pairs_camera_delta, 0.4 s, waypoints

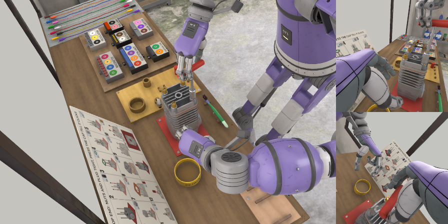R 73 -122 774, 11 60 80, -60 68 -43, 53, tips 4 12 123, 23 75 125, 10 85 125, -10 40 63. L 90 70 781, 24 -3 97, 92 34 -21, 49, tips 15 -15 124, 24 -78 126, 6 -79 125, -10 -41 66. Base. Camera 891, -11 -59 -80

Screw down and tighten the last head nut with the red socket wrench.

R: position x=-3 y=+2 z=-2 rotation rx=+2.5 ry=+15.1 rz=+21.3 grip=-12 thumb thumb_x=+11 thumb_y=+3 thumb_z=+1 index index_x=+0 index_y=+5 index_z=+0 middle middle_x=-3 middle_y=-5 middle_z=-1 ring ring_x=+0 ring_y=+1 ring_z=-3 | L: position x=+0 y=+0 z=+0 grip=-1 thumb thumb_x=+0 thumb_y=+1 thumb_z=+0 middle middle_x=+0 middle_y=+0 middle_z=+0 ring ring_x=+0 ring_y=+0 ring_z=-1 | base forward=+0 left=+0 turn_left=+0.0
